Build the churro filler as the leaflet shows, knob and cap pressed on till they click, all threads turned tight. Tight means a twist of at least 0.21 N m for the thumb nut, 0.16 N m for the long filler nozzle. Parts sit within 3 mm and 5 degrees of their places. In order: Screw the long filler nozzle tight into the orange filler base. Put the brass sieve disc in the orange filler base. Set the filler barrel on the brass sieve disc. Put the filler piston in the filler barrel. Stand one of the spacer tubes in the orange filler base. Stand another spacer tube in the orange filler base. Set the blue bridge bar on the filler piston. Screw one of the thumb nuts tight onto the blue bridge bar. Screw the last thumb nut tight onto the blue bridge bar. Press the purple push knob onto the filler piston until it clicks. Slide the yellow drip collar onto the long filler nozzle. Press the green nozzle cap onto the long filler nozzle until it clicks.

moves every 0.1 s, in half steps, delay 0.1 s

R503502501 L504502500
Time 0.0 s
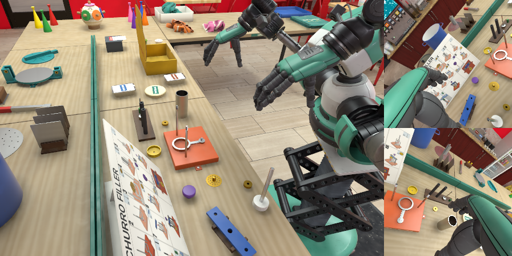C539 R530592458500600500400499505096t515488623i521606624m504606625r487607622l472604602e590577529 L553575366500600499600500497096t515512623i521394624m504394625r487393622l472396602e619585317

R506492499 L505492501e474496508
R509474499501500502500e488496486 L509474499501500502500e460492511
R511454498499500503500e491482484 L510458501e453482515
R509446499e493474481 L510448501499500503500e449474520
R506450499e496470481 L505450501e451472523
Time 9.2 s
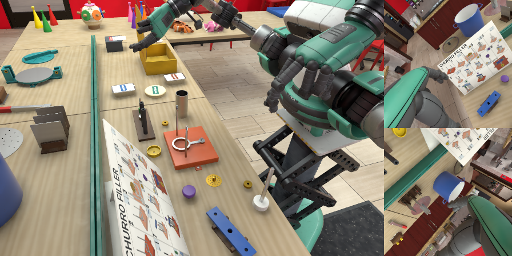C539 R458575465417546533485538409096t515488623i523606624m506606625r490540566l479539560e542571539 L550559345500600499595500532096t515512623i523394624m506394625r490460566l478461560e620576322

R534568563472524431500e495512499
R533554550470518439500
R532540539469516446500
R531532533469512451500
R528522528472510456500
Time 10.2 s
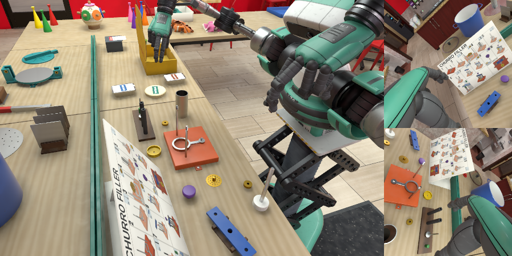C539 R475595484491599507483506402096t515488623i523606624m506606625r490540566l479539560e546580548 L550559345500600499595500532096t515512623i523394624m506394625r490460566l478461560e620576322

R512500509490502487500
R508500507492502491500
R506500503
hold
hold
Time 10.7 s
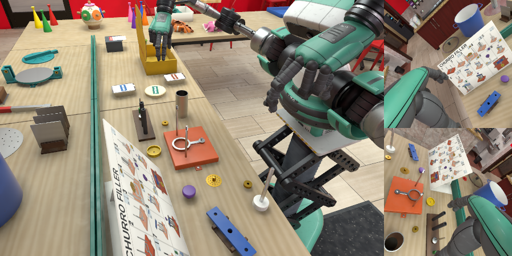C539 R477595485500600500481500402096t515488623i523606624m506606625r490540566l479539560e548580549 L550559345500600499595500532096t515512623i523394624m506394625r490460566l478461560e620576322

hold
hold
R505502501
R508502502
hold
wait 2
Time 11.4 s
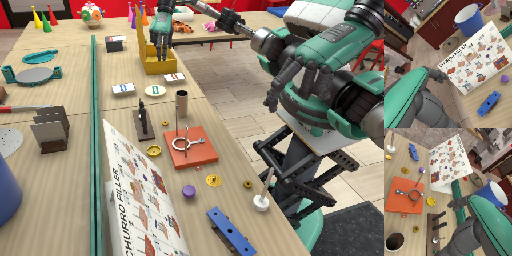C539 R477595485500600500481500402096t515488623i523606624m506606625r490540566l479539560e548581550 L550559345500600499595500532096t515512623i523394624m506394625r490460566l478461560e620576322

R496512498498502497500t500504501i500493501m500496500 L500506504500506500500t500496501i500507501m500504500
R485524495497506495500t500509501i500487501m500491500 L495514507500514500500t500491501i500513501m500509500
R467546491496514489500t500511501i500486501m500488500 L488526511500528500500t500489501i501514501m500512500e498514497
R454564487494520485500t500513500i501489500m500488500 L481538515500544500500t500487500i501511500m500512500e504518495
R440584484492526482500t500512500i501489500m500488500 L477548520500558500500t500488500i500511500m500512500
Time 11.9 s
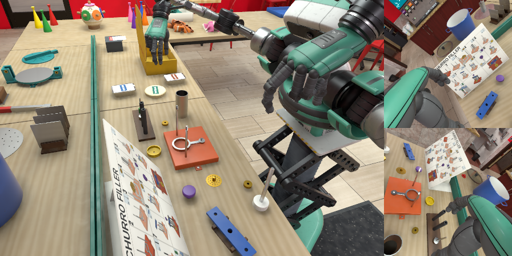C539 R472601484506600498475499403081t515498624i523591626m506596625r490540566l479539560e546581548 L548563346500600499598500518080t515502624i524409626m506404625r490460566l478461560e621577321

R432596482491530480500t500512500i500489500m500488500 L472556523502568499500t500488500i500511500m500512500
R429600481490532478500t500513500i500489500m500488500 L468558525502576499500t500487500i500510500m500512500
R432600482491532480500t500511500i500495500m500489500e437526414 L467560526503578501500t500495500i500505500m500505500
R442594483492528482500t500503500i500496500m500495500e443528408 L469560527501578502500t500497500i500503500m500505500
R454582485494522485500t500502500m500497500 L471560526501576502500t500501500m500501500
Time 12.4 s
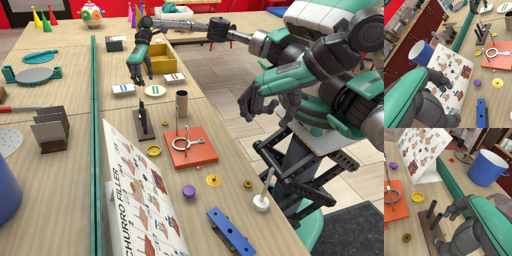C539 R454625479523596486451499413046t515517624i524577626m506577625r490540566l479539560e537587538 L539577352500600499590499456050t515486624i524423626m506420625r490460566l478461560e622584320

R474564492497514490500t500503500i500496500m500498500l500500499 L471560526500576500500t500491499i499506499m500505499r500500499l501500498
R491544496498508497500t501513498i499493499m500493498r500500498l500500498 L468558525502574499500t500499500i500500499m501502500l501500499
R502520499t500501500i500499500m500499500r499500500l500500499 L472552523502566499500t500494500i500502500m500504500
R507508500i500503500r500500501l500500501 L479544519501554502500t500502500i500497500m500499500
Rl500500501 L487530514501536502500t500501500m500499500r500500501
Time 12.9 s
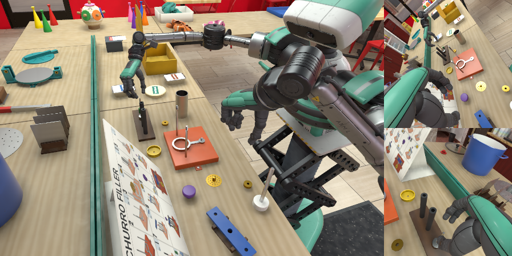C539 R448637477528594481443500418035t516522624i523572625m506573625r490540565l479539559e532592530 L531592358501600500546500411041t515481624i524425625m506425625r490460566l479461559e611590321

L493518508500522500500i500498500
L500510504
hold
hold
hold
hold
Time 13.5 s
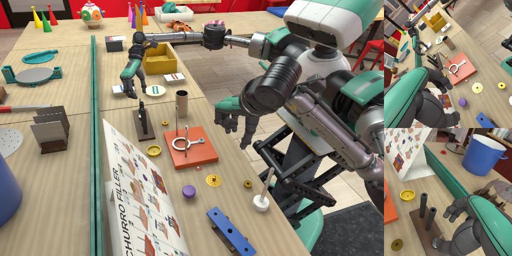C539 R448637477527594481443500418042t515518624i524575625m506575625r490540566l479539560e532592530 L529595360501600500533500406045t515483624i523423625m506423625r490460566l479461559e606592323

hold
L505500501
L508500502
hold
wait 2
R506510503
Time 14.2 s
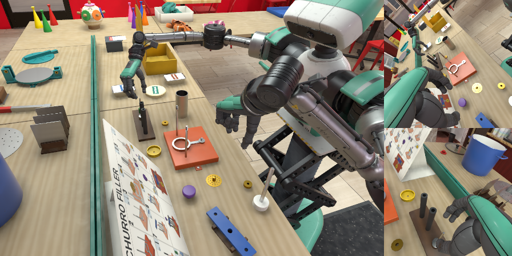C539 R448637477527594481443500418042t515518624i524575625m506575625r490540566l479539560e532592530 L530595360501600500534500406045t515483624i523423625m506423625r490460566l479461559e606592323

R506524506
R507550505
R509570504
R508584502
R510586501t500502500i500497500m500498500
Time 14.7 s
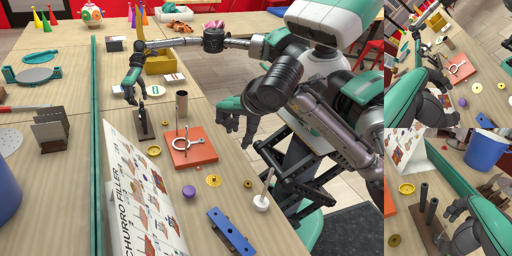C539 R448648478527594481443500418042t515518624i524575625m506575625r490540566l479539560e531596529 L530595360501600500534500406045t515483624i523423625m506423625r490460566l479461559e606592323

R511580498t500505500i500498500r500500499
R511566498t500502500i500498500r499500500e479532440
R512546500r499500500 Le477496509
R510528501t500502500i500497500m501497500r500500501
R512512500t500505500i500495500m501495500
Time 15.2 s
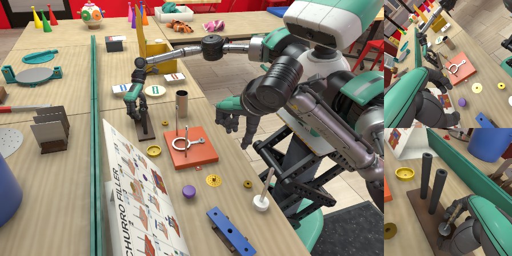C539 R448665478527594481443500418037t515521624i524573625m506573625r490540566l479539560e531603526 L530595360501600500534499406045t515483624i523423625m506423625r490460566l479461559e606592323

R512506500i500495500m500495500
Rt500505500i500495500m500495500
Rt500504500i500495500m500495500r500500499
Rt500504500i500495500m500495500
Rt500499500i500497500m500495500
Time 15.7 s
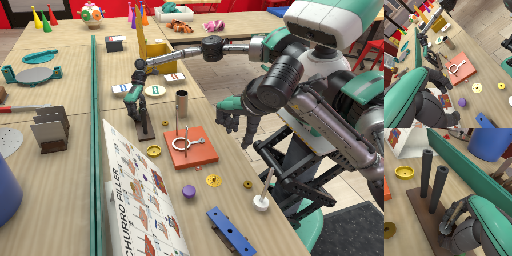C539 R448667477527594481443500418023t515527625i524565626m507565625r490540566l479539560e530604525 L530595360501600500534500406045t515483624i523423625m506423625r490460566l479461559e607591323

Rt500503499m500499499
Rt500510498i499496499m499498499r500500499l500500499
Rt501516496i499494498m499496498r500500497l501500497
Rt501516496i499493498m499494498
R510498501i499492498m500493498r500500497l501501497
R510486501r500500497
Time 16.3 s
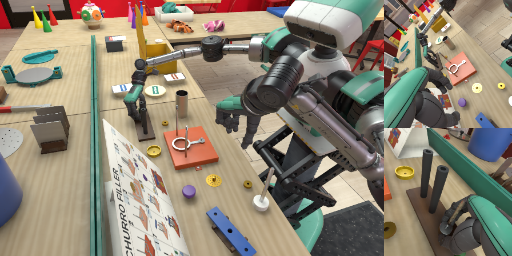C539 R448667477527594481443500418021t515529624i524564626m506564625r490540563l479539557e530604525 L530595360501600500534500406045t515483624i523423625m506423625r490460566l479461559e607591323

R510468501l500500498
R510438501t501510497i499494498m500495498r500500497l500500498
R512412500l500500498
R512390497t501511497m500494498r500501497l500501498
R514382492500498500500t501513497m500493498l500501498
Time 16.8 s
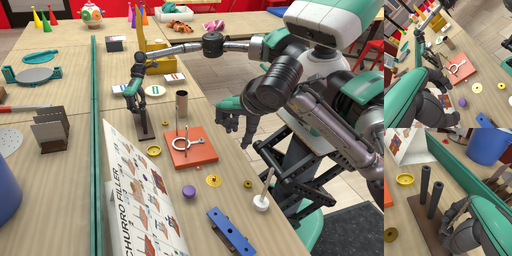C539 R448656478527594481443500418019t515529624i524562625m506564625r490540559l479540554e531600528 L530595360501600500534500406045t515483624i523423625m506423625r490460566l479461559e607591323

R519382485500496500500t501514496i499496499m499492497r500501498l500501498e483456462
R526390473500492500500r500501499e482454457
R539406452500488500500m500491496l500501499
R552428431500484500500r499501499
R569460419500480500500
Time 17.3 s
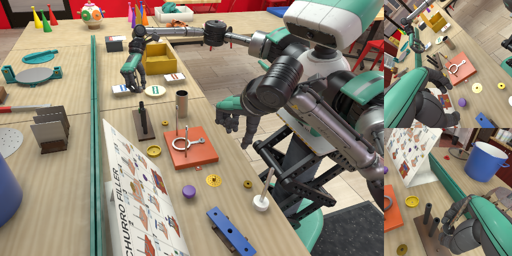C539 R452627472528594483447500415018t516530624i523561625m506565625r490541557l478541551e532588530 L530595360501600500534500406045t515483624i523423625m506423625r490460566l479461559e607591323

R581486416500478500500
R593500426500478500500i500496499r500502499e489502481
R604502436500480500500e496500493
R611500448500482500500e500498500
R616500456499484498500
